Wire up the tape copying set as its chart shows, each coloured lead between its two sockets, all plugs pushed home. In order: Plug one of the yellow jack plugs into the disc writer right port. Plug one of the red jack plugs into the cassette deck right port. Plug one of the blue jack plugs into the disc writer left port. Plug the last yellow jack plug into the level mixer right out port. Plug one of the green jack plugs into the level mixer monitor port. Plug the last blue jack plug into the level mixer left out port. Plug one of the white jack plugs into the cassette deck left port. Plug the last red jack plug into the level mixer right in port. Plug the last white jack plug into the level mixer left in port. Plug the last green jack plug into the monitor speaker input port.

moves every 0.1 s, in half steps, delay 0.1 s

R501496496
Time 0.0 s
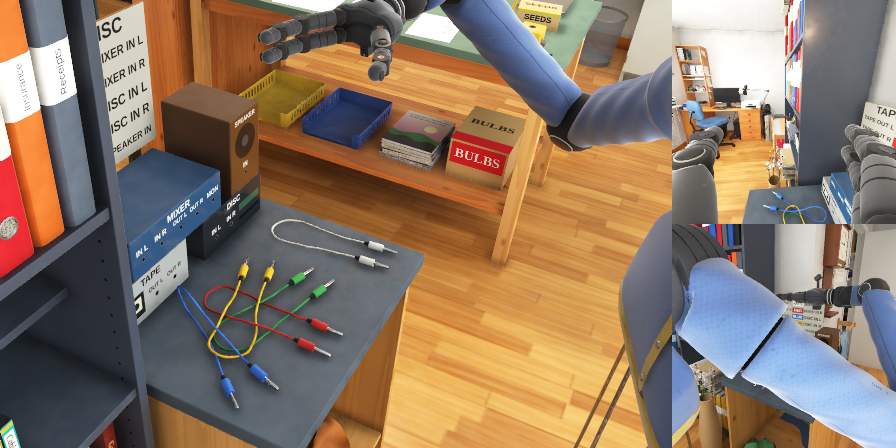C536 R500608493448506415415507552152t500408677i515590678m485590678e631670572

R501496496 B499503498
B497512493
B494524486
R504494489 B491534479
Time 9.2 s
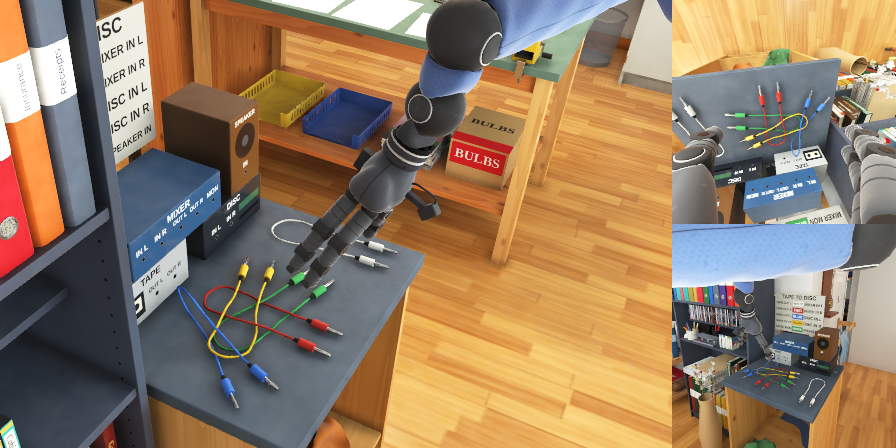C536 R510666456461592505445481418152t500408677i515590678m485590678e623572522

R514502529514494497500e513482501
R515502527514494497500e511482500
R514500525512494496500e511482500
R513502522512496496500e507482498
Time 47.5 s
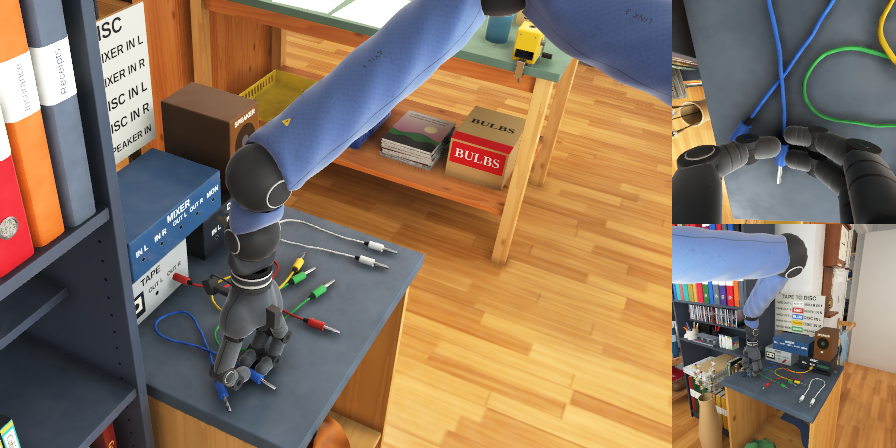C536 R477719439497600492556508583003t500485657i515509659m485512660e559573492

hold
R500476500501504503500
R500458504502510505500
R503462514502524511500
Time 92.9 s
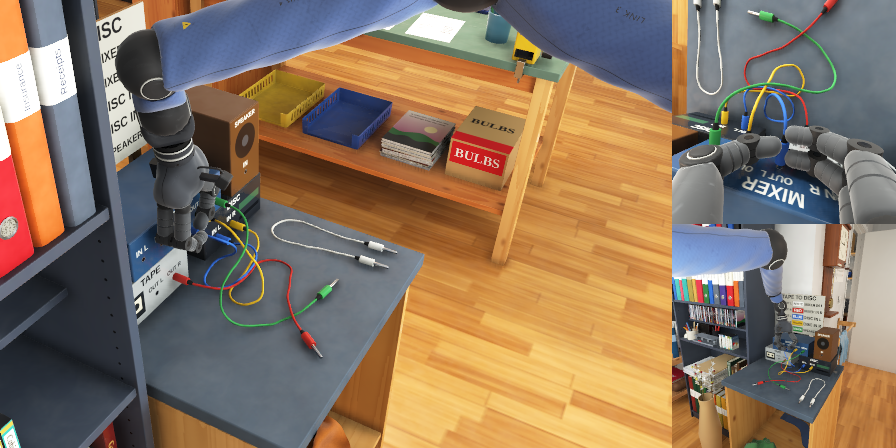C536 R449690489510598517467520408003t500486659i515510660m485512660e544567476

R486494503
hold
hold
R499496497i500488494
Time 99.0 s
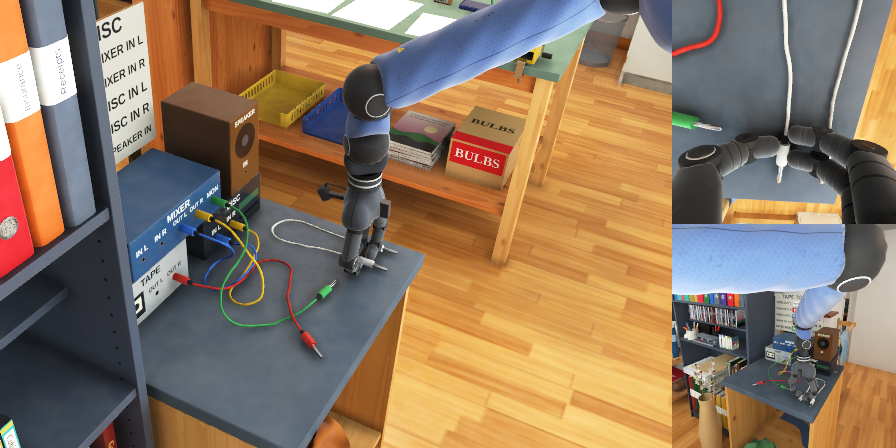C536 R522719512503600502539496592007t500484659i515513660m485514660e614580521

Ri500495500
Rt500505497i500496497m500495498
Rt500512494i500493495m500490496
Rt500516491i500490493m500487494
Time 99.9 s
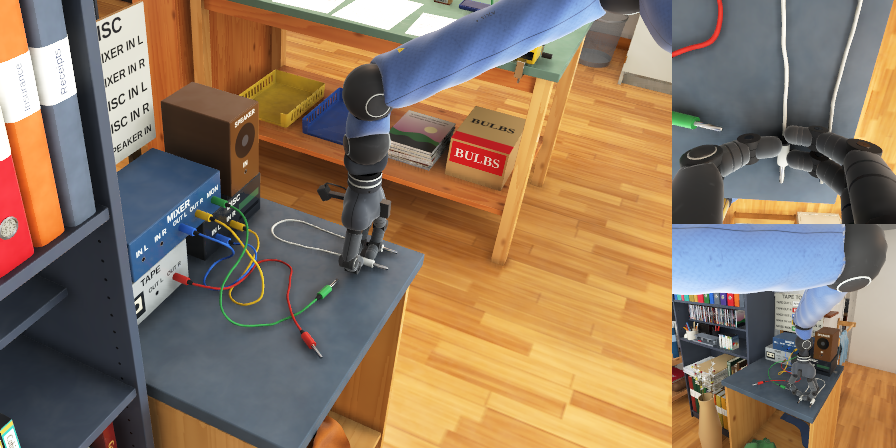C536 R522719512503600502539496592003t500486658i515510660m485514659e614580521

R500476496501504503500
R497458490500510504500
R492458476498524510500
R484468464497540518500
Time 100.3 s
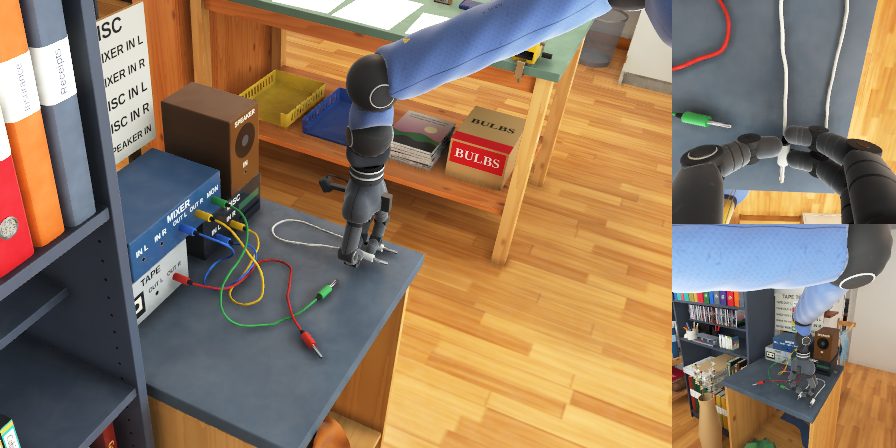C536 R521713511501600502545498589003t500486658i515510660m485514660e616578522

R482476459498546521500
R482478459498548521500
R481478456500548522500e532508506
R483478457504548523500
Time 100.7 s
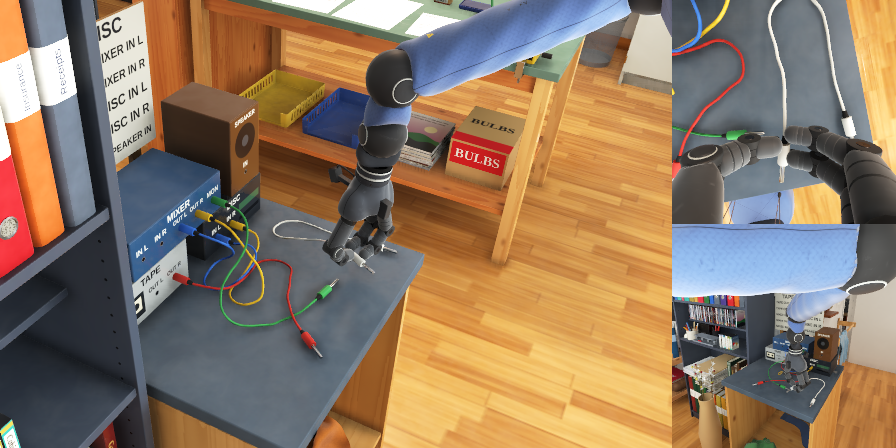C536 R516708501484599504576509565003t500486658i515510660m485514660e626580524

R481478454505548521500
R479478455503550519500
R473482453503552514500
R470486450500554511500
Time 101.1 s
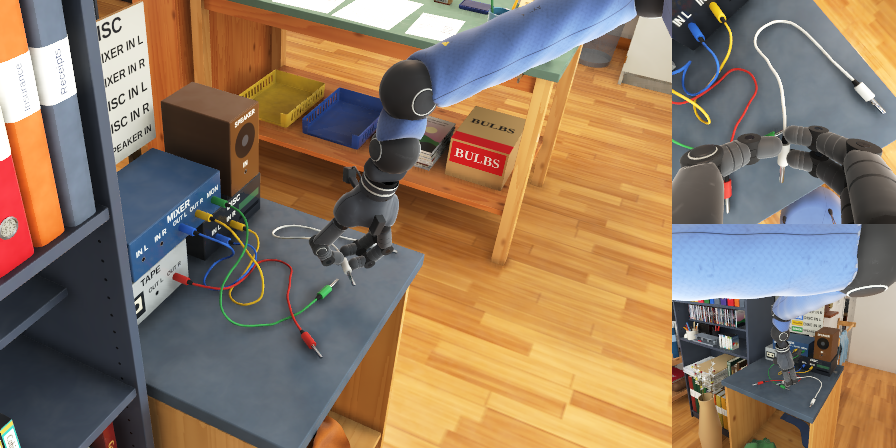C536 R511704492474595515593520531003t500486658i515510660m485514660e623581523

R464488449492556510500e439500487
R461490451484556507500
R460492450480554507500
R460496448479554509500
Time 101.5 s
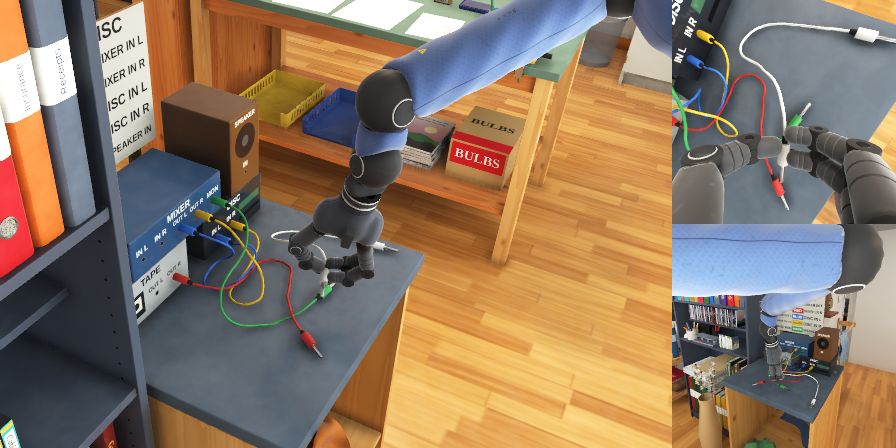C536 R502702481476596516596526488003t500486658i515510660m485514660e610582520

R460494450480552512500
R460496450482552514500e471518491
R460496450483554517500e471518491
R460496448486552518500e468522489
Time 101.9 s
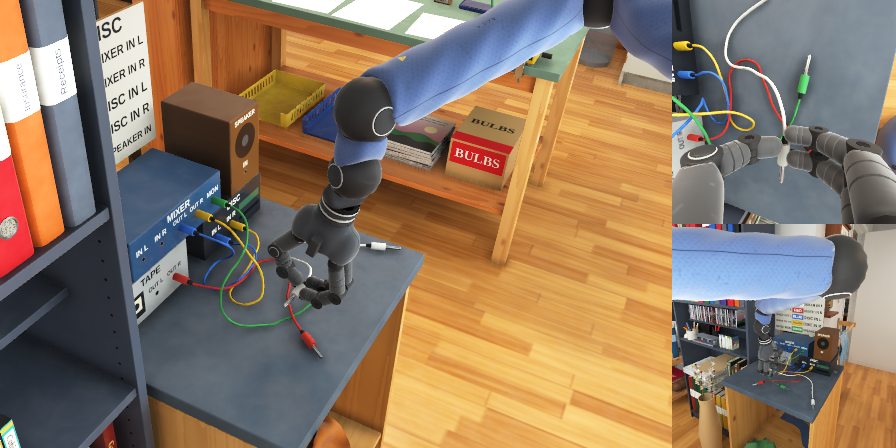C536 R494702472472595512582530451003t500486658i515510660m485514660e604585518

R456498453489552517500e459524484
R451498459488554515500e449518482
R448498469488556508500
R444500478489556502500
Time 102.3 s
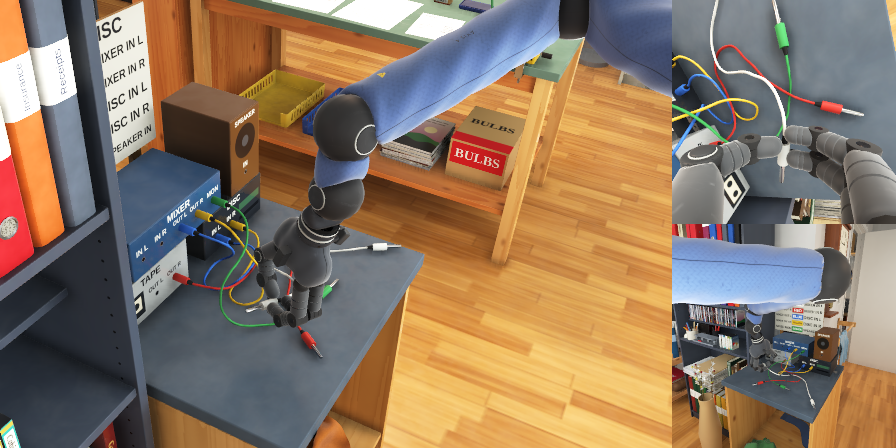C536 R482702462468593516546530416003t500486658i515510660m485514660e589589513

R442506488488554497500
R442502494486552497500
R442504499484552496500
R442506501485554494500e434494459
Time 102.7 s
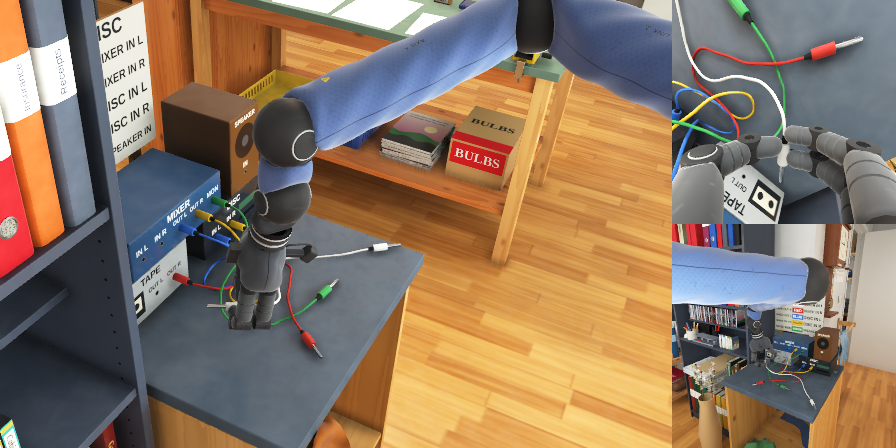C536 R470704460477596517513520403003t500486658i515510660m485514660e577591506

R443510503486552492500
R443510508488550491500e432498450
R456518515492544488500i500488493m500486493
R463518518495536485500e427476439
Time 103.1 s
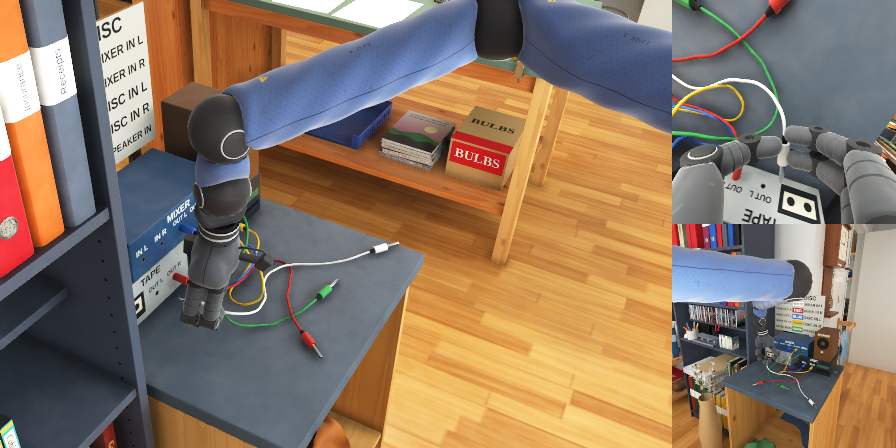C536 R457708463491599512472509405003t500486658i515510660m485514660e559591493

R469520518495526485500
R467510517497518490500
R479512515500510494500e457482457
R483502511e466464467
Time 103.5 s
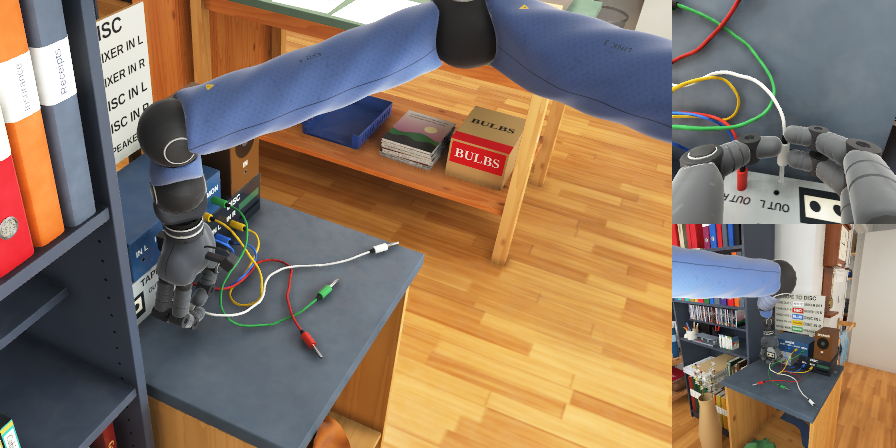C536 R451712466502600509458509410003t500486659i515509660m485514660e550590485

hold
hold
R501496498
R501498498
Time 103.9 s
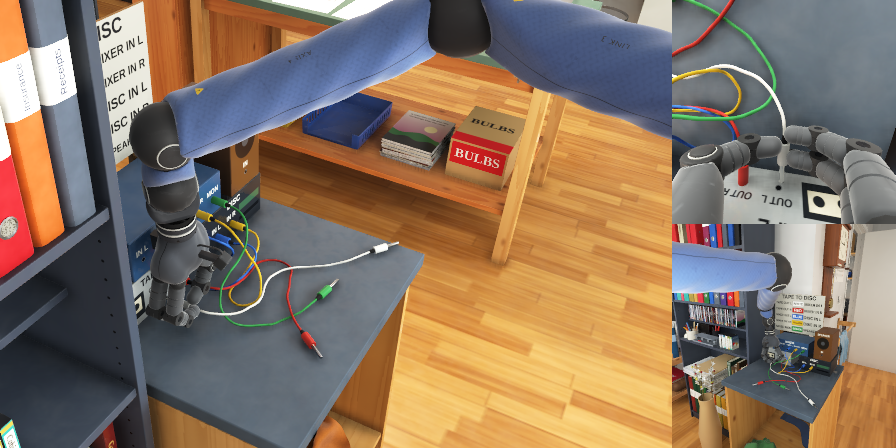C536 R449712467502599510458510410003t500486659i515509660m485514660e546584481

hold
hold
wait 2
R498496499
R495496502498502499500
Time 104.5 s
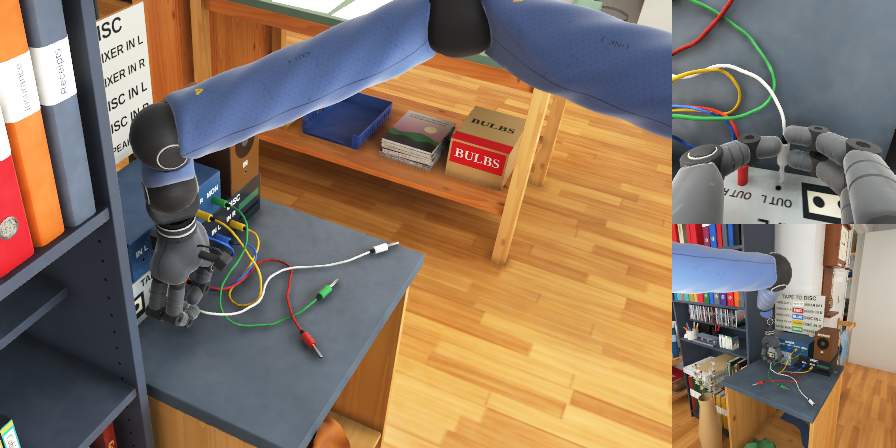C536 R449712467502599510458510410003t500486659i515509660m485514660e546584481

R493496502
R490496503
R490496503
R492496503
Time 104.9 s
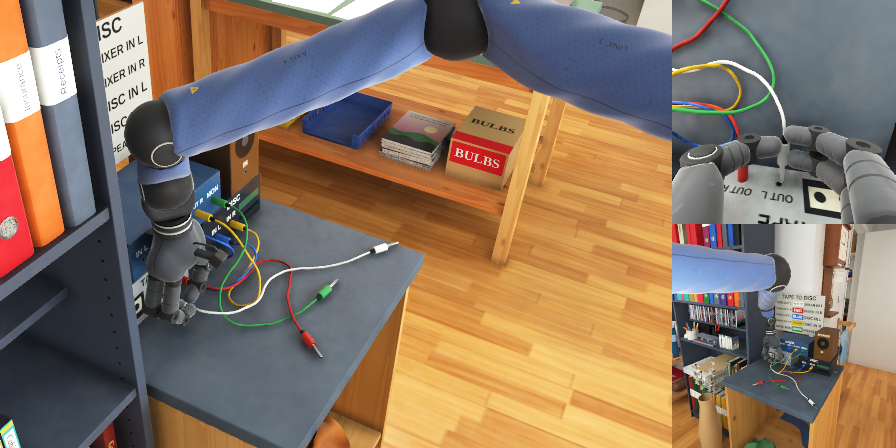C536 R447712469503600509458509410003t500486659i515509660m485514660e544585479

R492498503
R490496503
R491496501
R491496501
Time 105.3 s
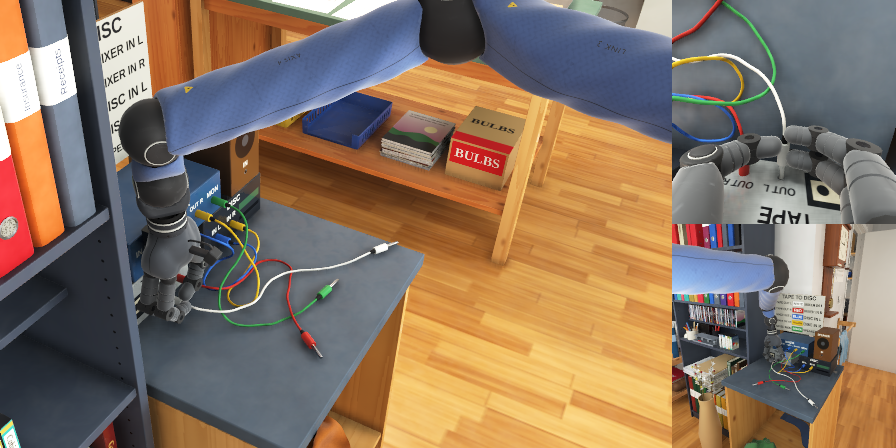C536 R445712470503600509458509410003t500486659i515509660m485514660e543585478

R489496502
R488496504
R488496504502500501500
R490496503503500503500
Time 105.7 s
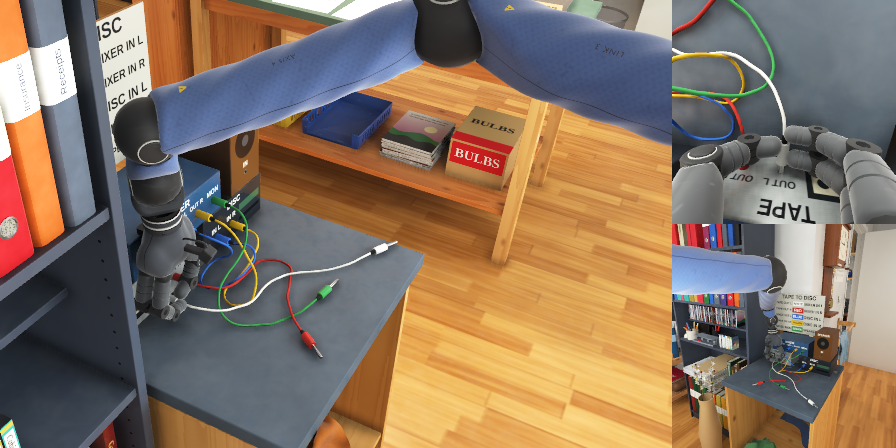C536 R443712471503600509458510410003t500486659i515509660m485513660e541586476

R488496504504500506500
R485496505504500506500
R484496507502500505500
R485496505502500505500
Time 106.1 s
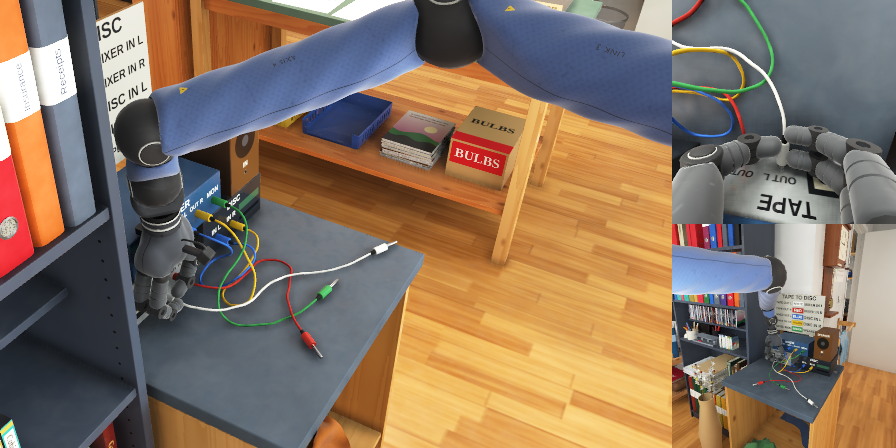C536 R442712471500599511457510410003t500486659i515509660m485513660e542586476

R485496505502500505500
R489496502502500505500
hold
hold
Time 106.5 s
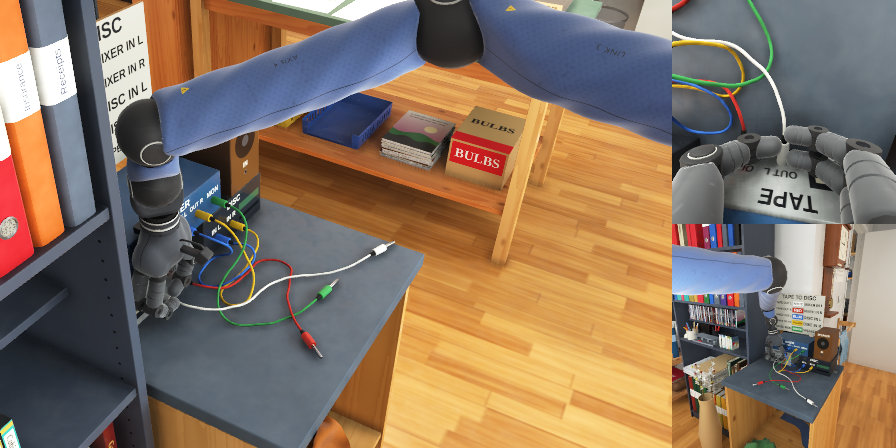C536 R440713472497599513457510410003t500486659i515509659m485513660e543586477

R496496499
R501496496t500511493i500493496m500491495
R502496494t500501497i500502499m500499498
R505492493t500494500i500509501m500505500
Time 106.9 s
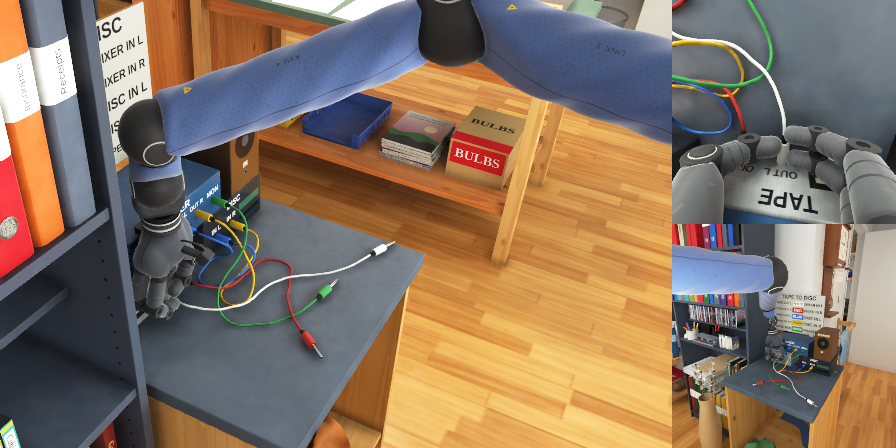C536 R440713472497599513457510410003t500486659i515509659m485513660e543586478

R516472487502498505500t500494500i500510501m500506500
R529450481505496510500i500507501m500504501
R532434485506486511500t500496500i500505500m500504500
R530434488505474510500
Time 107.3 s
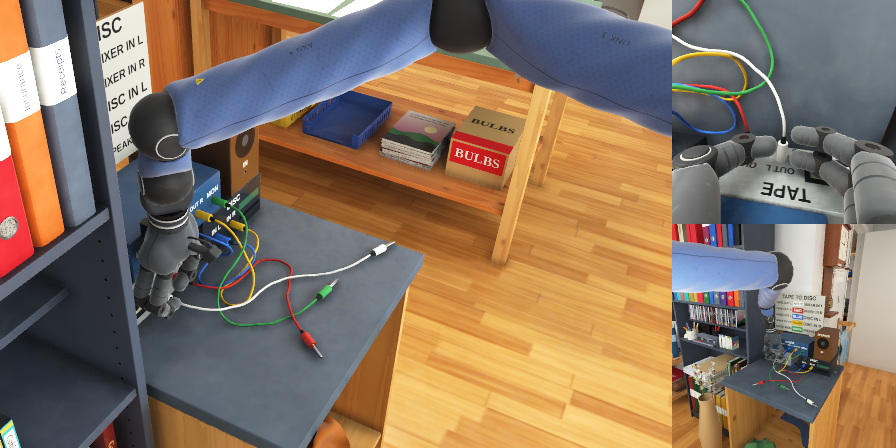C536 R444705470491598515459510409016t500480658i515518660m485518660e551579486

R532454491505462510500e553460545
R537478493506454511500
R540492492507448509500
R542496493509446506500
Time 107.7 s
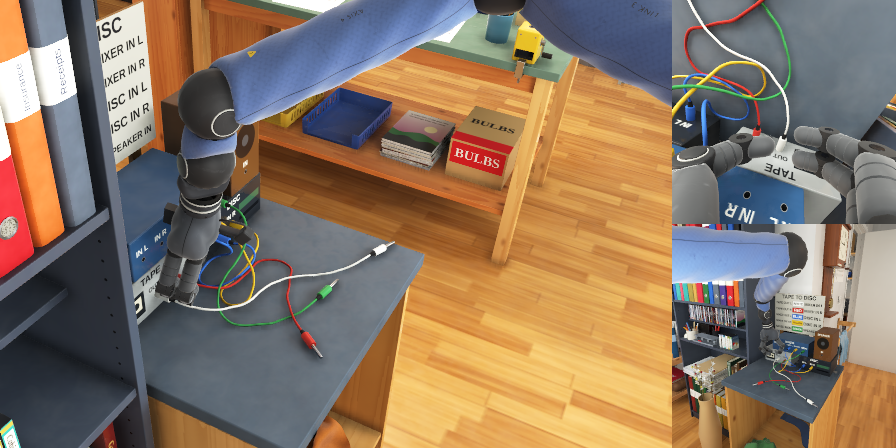C536 R451697468478596516488513402020t500478658i515521660m485521660e564571496

R542498493512446503500e544486530
R542500491513446501500e536484523
R545506490513444499500e536490523
R544506492512444496500e531490519
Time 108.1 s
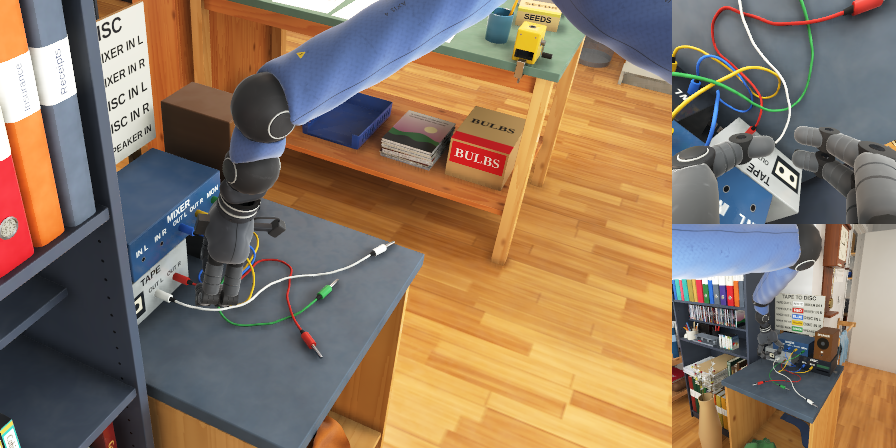C536 R459697467470594514524522405021t500478658i515521660m485521660e571568501

R544508492514444492500e528496517
R544508492514446491500e530520522
R544508492514446491500
R545510490515446489500
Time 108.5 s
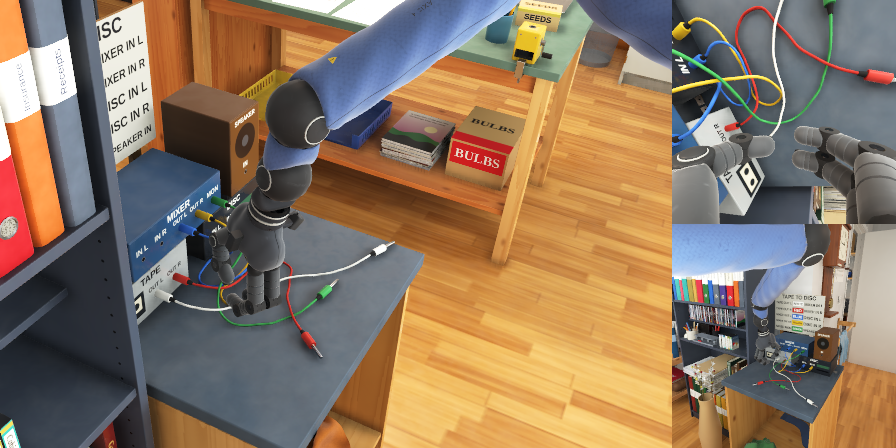C536 R470700465469595511566530431021t500478658i515521660m485521660e580567506

R544508487515444489500e517508511
R545508490514444491500e529524520
R543508493511446489500
R542508493510446487500
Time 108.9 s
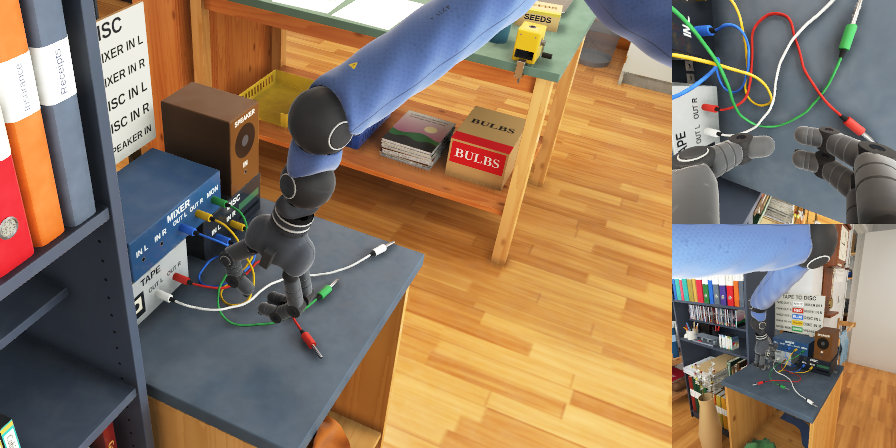C536 R479702464471595510588530464021t500478658i515521660m485521660e583569508

R540508490507448483500
R539508489505450483500e510518508
R535508492503450482500e506522507
R536510495501450481500
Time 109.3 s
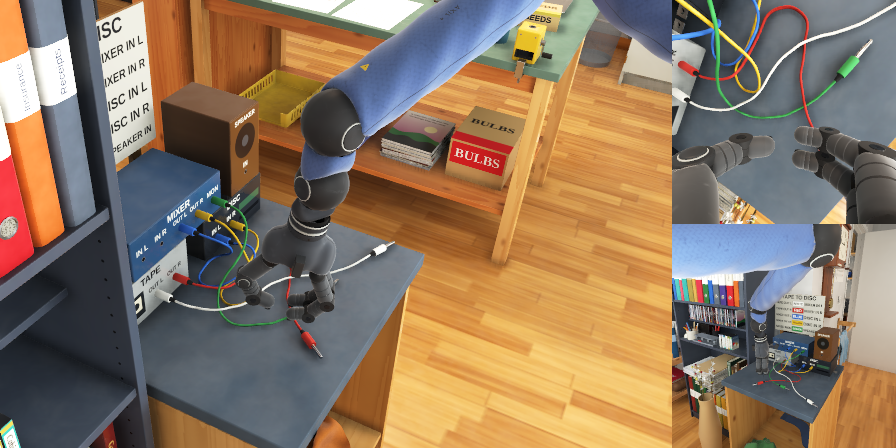C536 R488705462479598506598521505021t500478658i515521660m485521660e586569509

R533508493497454480500
R529508492495458479500
R524510494497464481500
R519514495500472485500
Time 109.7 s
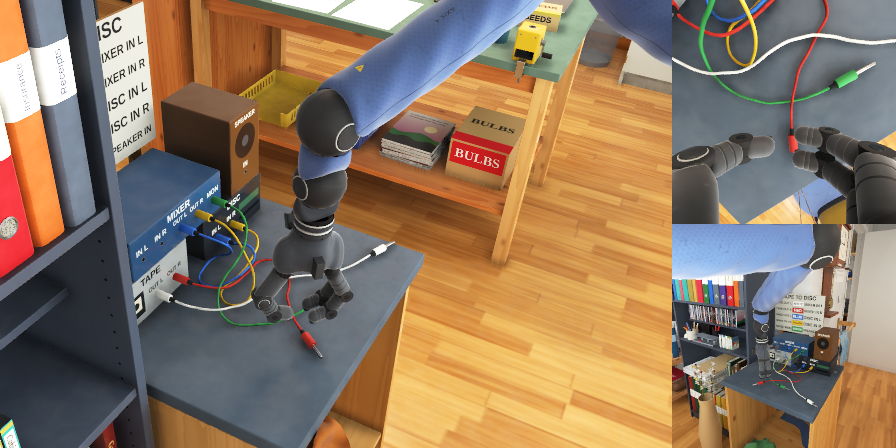C536 R496708461495600499590505543021t500478658i515521660m485521660e583568508

R512516496500482489500
R505518498
hold
hold
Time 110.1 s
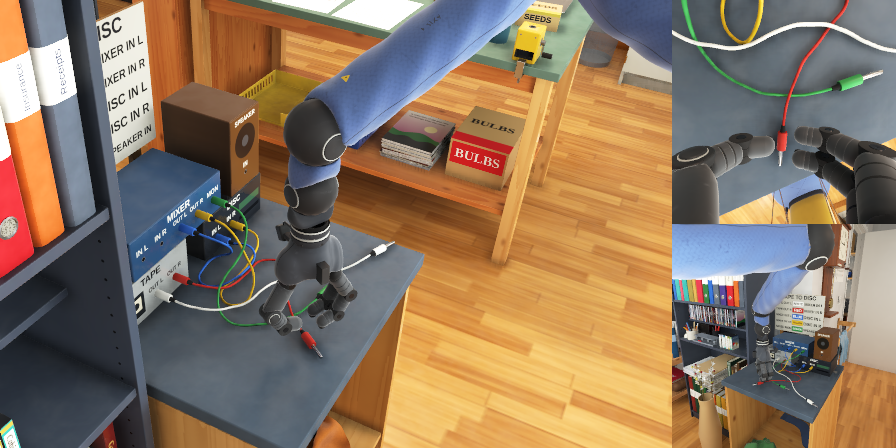C536 R498712461501600498585500553021t500478658i515521660m485521660e580569506

R501496496
hold
hold
hold
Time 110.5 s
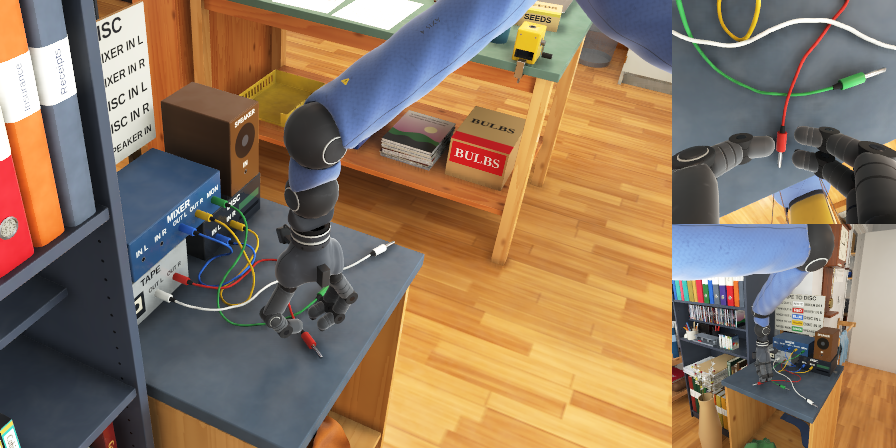C536 R498712460501600498585500552021t500478658i515521660m485521660e580570506

R499510497
R499524497500502500500
R499526497
R499520497
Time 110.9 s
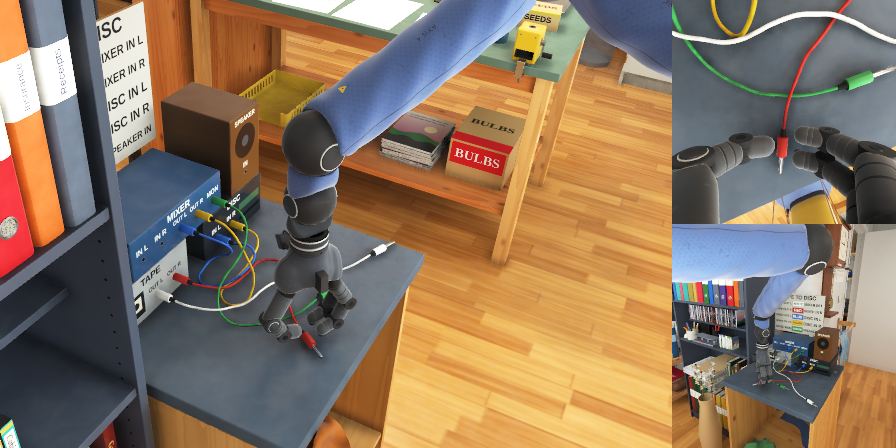C536 R498716460501600498586500552021t500478658i515521660m485521660e579572506

R501510496
hold
hold
Rt500505500i500496500m500496500
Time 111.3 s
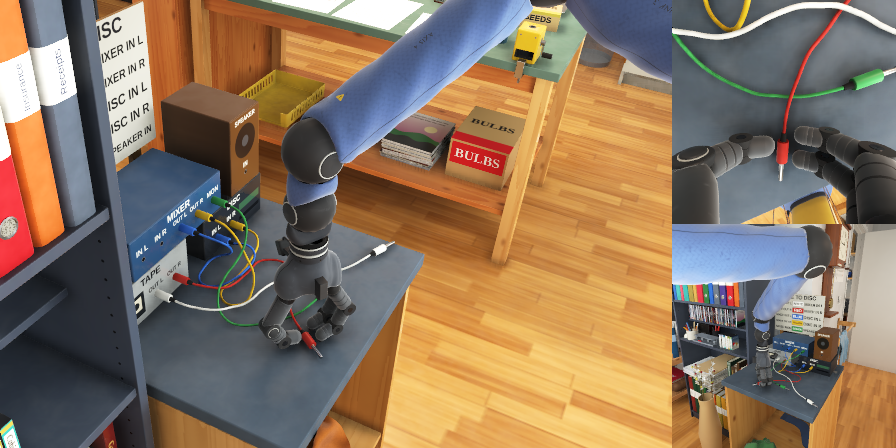C536 R498718460501600498586500552021t500478658i515521660m485521660e578574506

R501498498t500506500i500495500m500495500
Ri500495500m500495500
Rt500503500i500495500m500495500
Rt500503500i500495500m500495500
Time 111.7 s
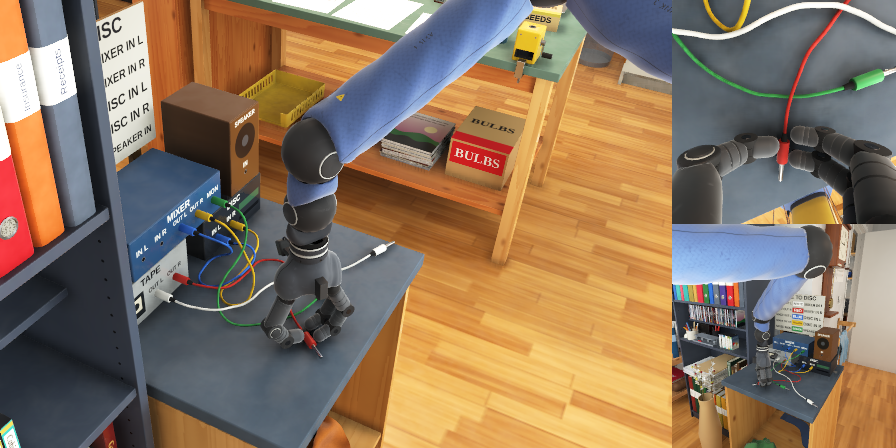C536 R498718460501600498586500552009t500483658i515515660m485515660e578574506

Ri500495500m500495500
Rt500498500i500495500m500501500
Rt500499500i500499500m500499500
Rt500503498i500499499m500497498
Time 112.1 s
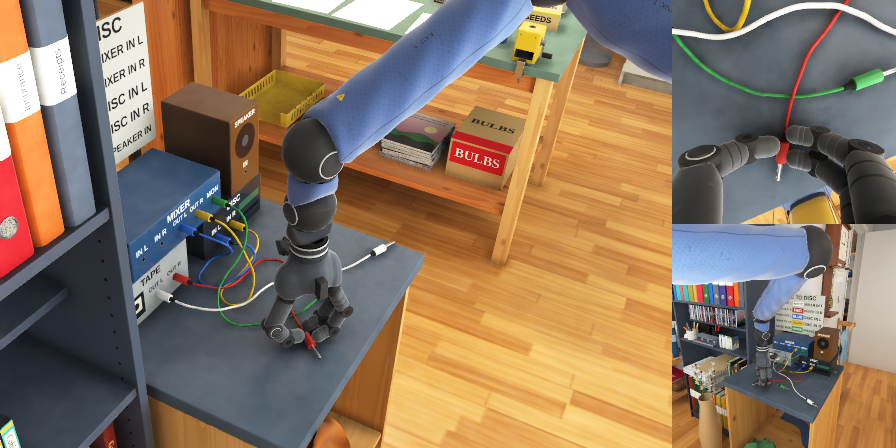C536 R498718460501600498586500552007t500483659i515511660m485514660e578574506

hold
Rt500504498i500499499
Ri500498499m500497499
hold
R501494498t500504498i500497498m500496498
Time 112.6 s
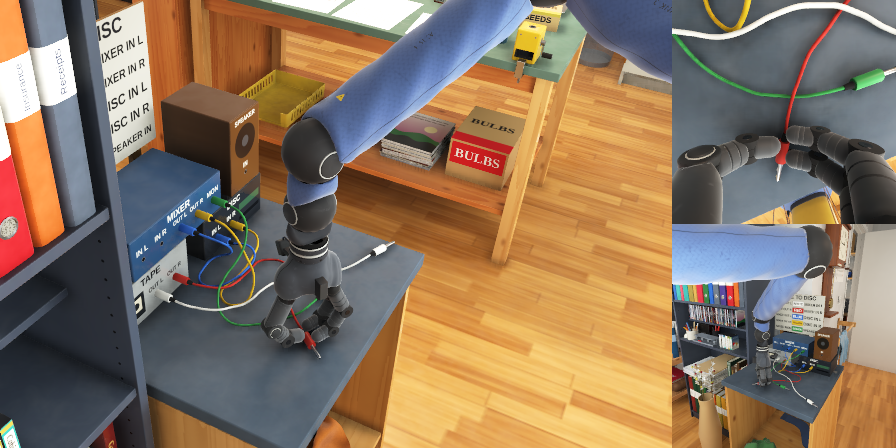C536 R498718460501600498586500552005t500484658i515511660m485513660e578574506

R499476497502502501500t500505498
R496458499500508504500i500496498m500495498
R489456500502522511500t500506497
R484464502504536517500i500496498m500494497
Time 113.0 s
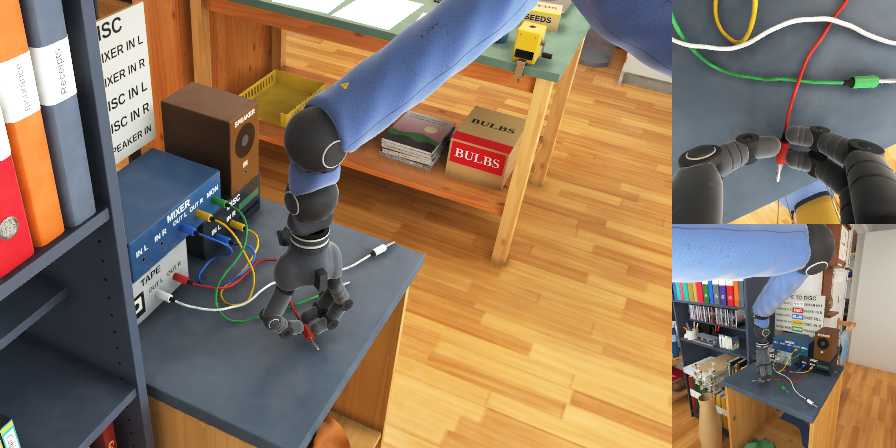C536 R497712461497600499590504544005t500485659i515511659m485513660e582571508

R477470504503544519500t500507496i500495498
R473472502503546519500m500493497
R473472504502548518500e514504508
R473472504500550517500t500508495i500494497e512504507
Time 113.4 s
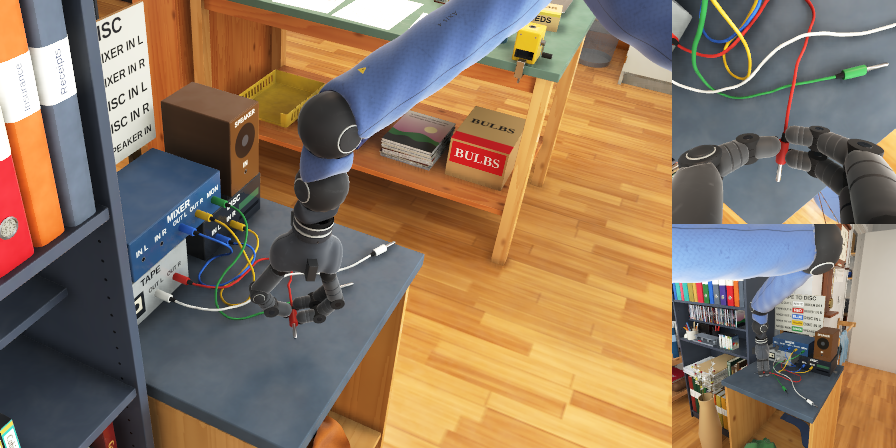C536 R491706462484599505598516510004t500485659i515510660m485512660e586571510

R471472504498550516500e509506506
R471472504496552516500t500510495i500493497m500492496e500504500
R468472505495554513500
R467474507494554510500t500511494i500493496m500491495
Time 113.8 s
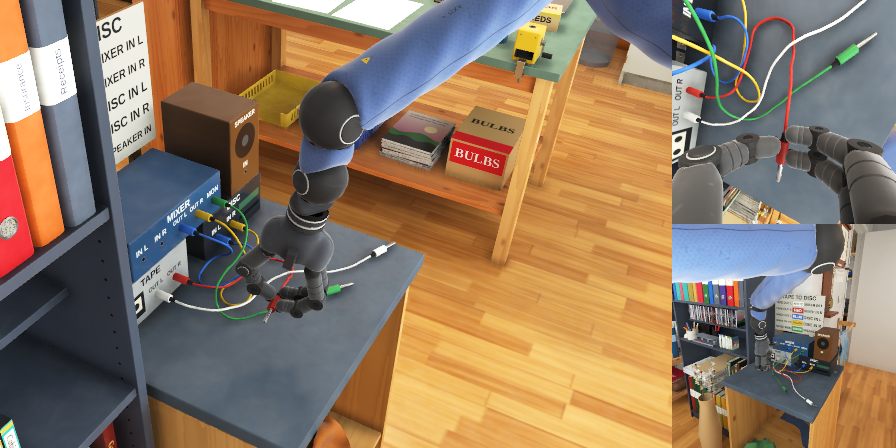C536 R483700464475596510592526470004t500485659i515510660m485513660e587572510

R467476507490554509500
R466476506488554508500t500511493i500492495m500490495
R466476506488554508500
R466478506488554508500e480504490
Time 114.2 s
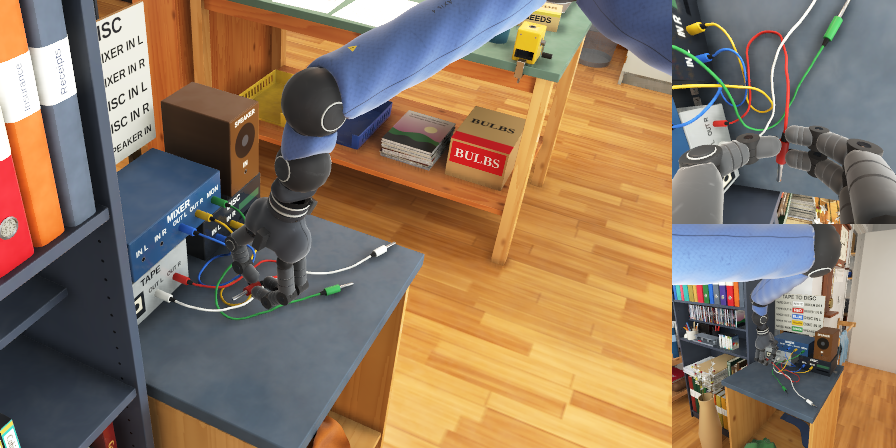C536 R476695466474596512569527433004t500485659i515510660m485513660e584574509

R466478506491554507500t500513492i500491494m500489494e478506489
R466478506491554505500e472506485
R468480505490554503500
R468480505489554500500t500514491i500490494m500488493
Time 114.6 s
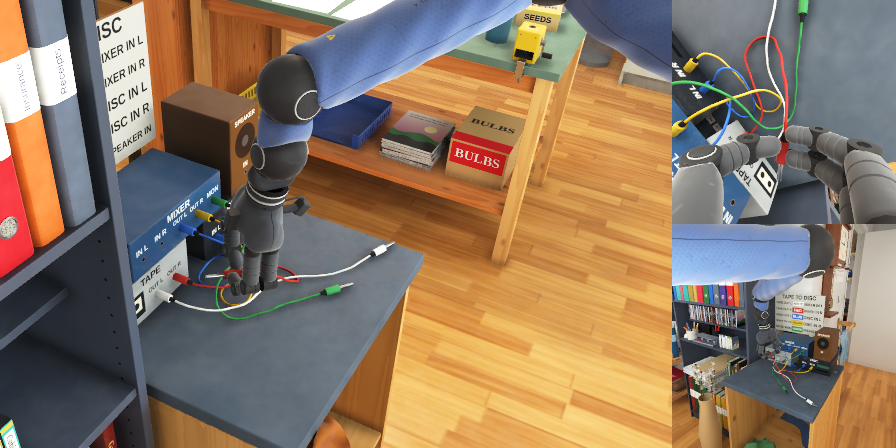C536 R469692468475596514539523411004t500485659i515510660m485513660e580574507

R467484507489554496500
R466486504491552494500
R470488505493550491500t500515490i500489493m500486493e443496460
R471492504494548489500e434474448
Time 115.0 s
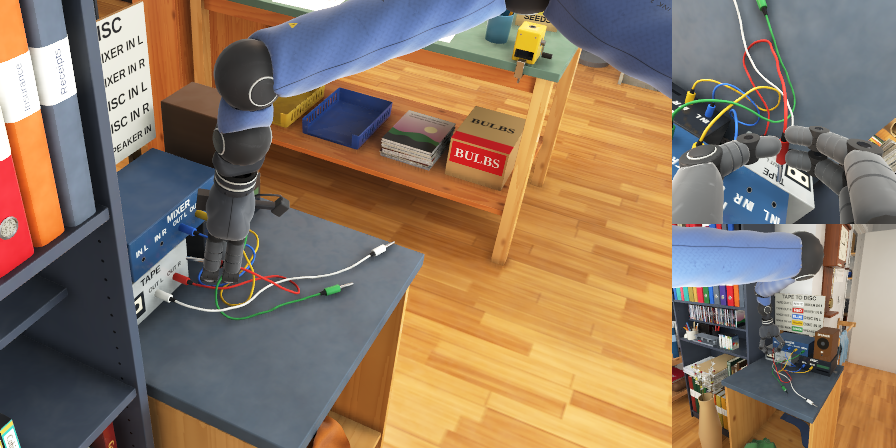C536 R462689470484598514500514401004t500485659i515510660m485513660e571575502

R473494502494542487500e433460441
R477496504497536486500e437466441
R476494508497528490500e444474446
R475500509497522492500e453498456
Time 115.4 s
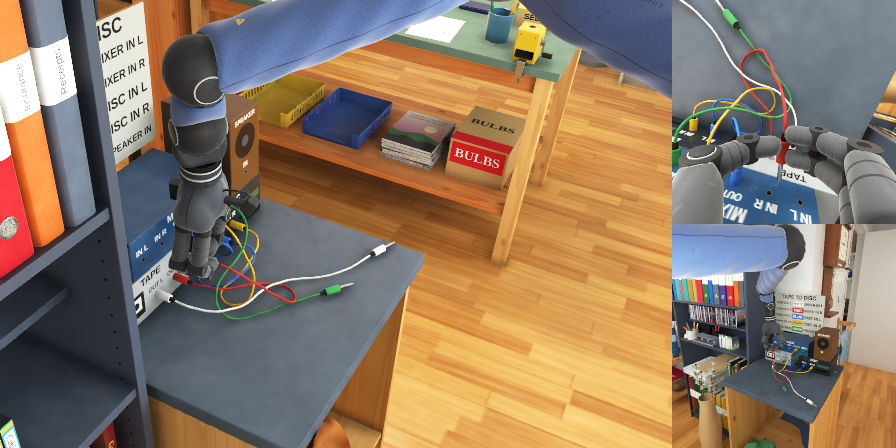C536 R456689471498599512471511405004t500485659i515510660m485512660e558567490

R479500509498512495500e470514473
R485502505e478514480
R493498502
R499496497
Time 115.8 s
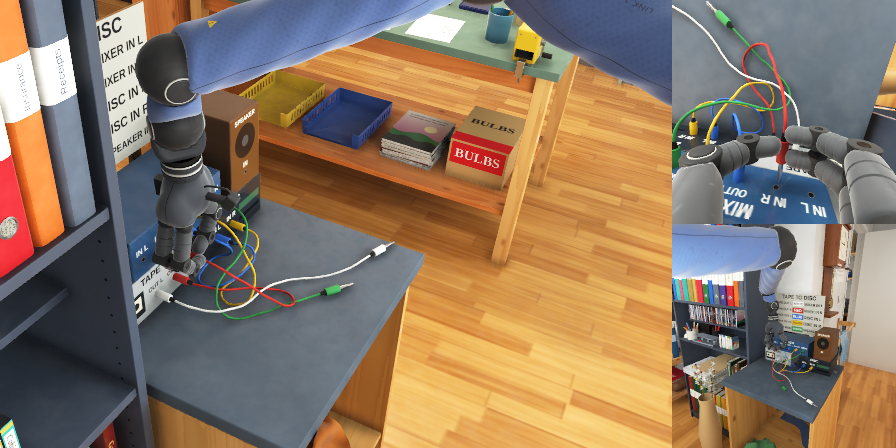C536 R451690473502599510464510407004t500485659i515510660m485512660e551567483

hold
hold
hold
R499498497500502500500
R498496499499502497500
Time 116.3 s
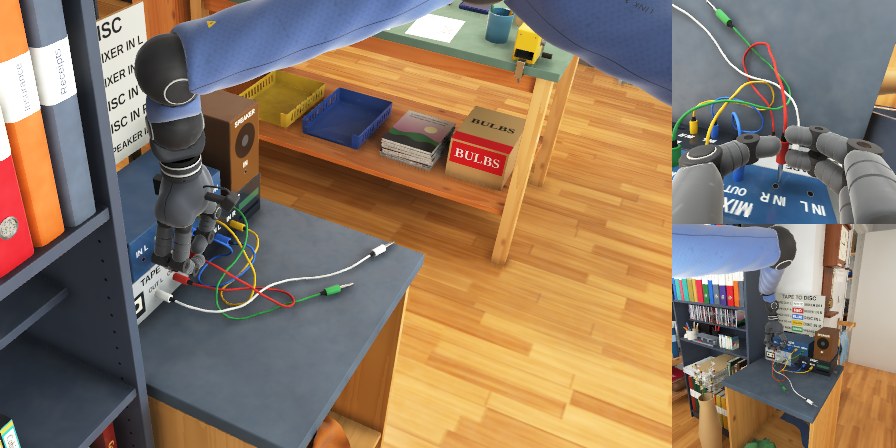C536 R451690473502599510464510407004t500485659i515510660m485512660e551567483

R498494499498502495500
R496492499498504495500
R496494499500504496500
R498494499500502496500
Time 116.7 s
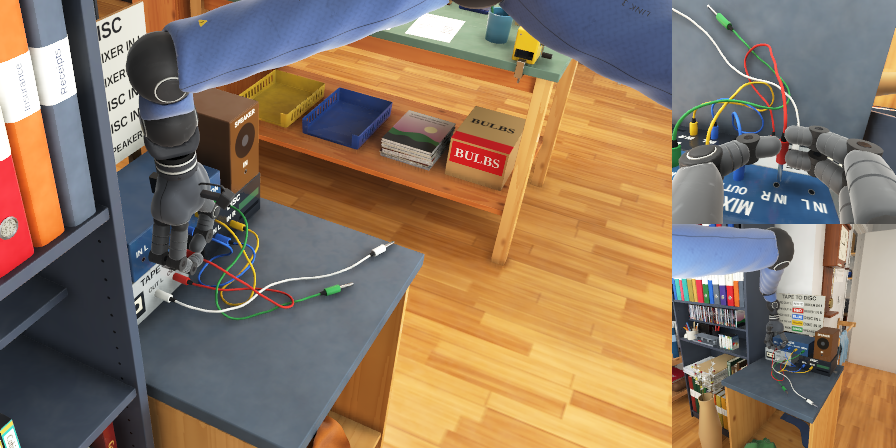C536 R451689473505600508462510408004t500485659i515510660m485512660e549567481

R496494500499502497500
R493496502
R490496503
R490496503501500498500
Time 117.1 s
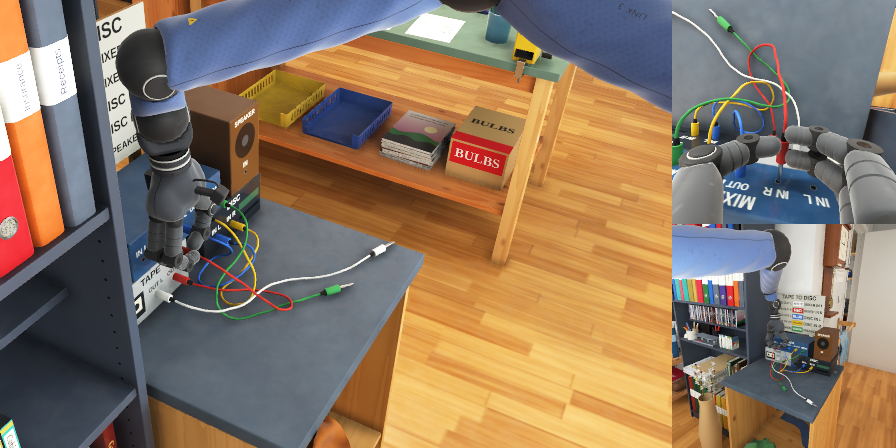C536 R449689474508599507461510408004t500485659i515510660m485512660e546568479

R491496501
R489496500
R491496501
R490494503
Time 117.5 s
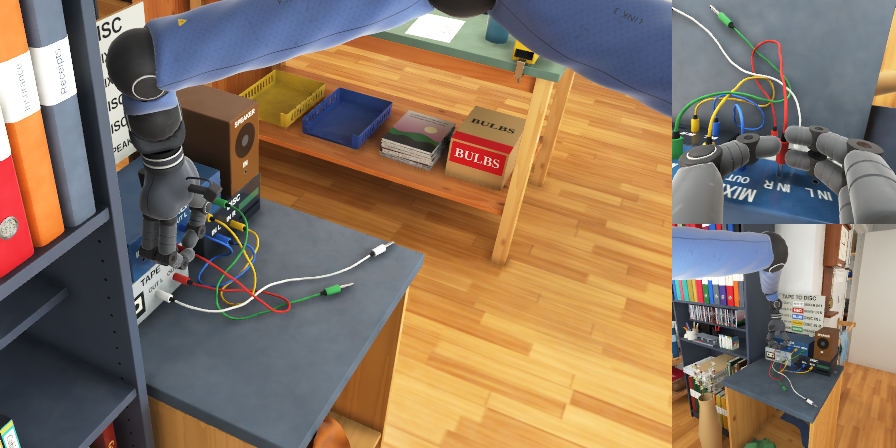C536 R447689475509599507461510409004t500485659i515510660m485512661e544569476

R488494504
R485494505
R484494507
R484494507
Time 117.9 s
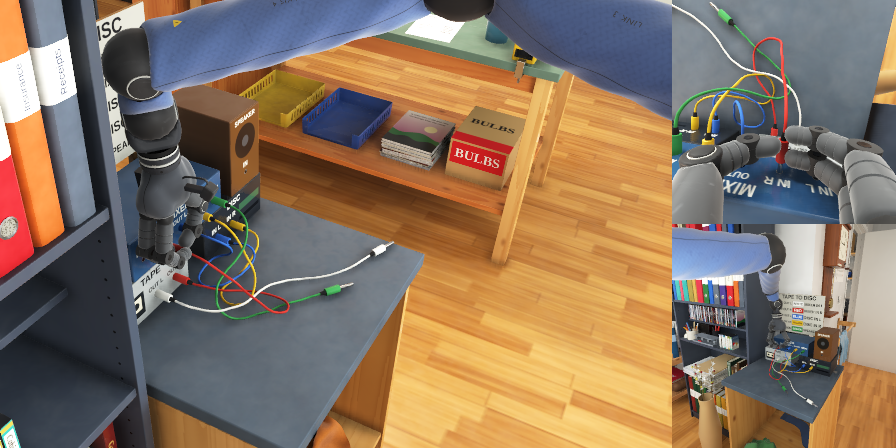C536 R445689476509599507461510409004t500485659i515510660m485512661e542570474

R485494505
R483492506
R483492506
R483492506
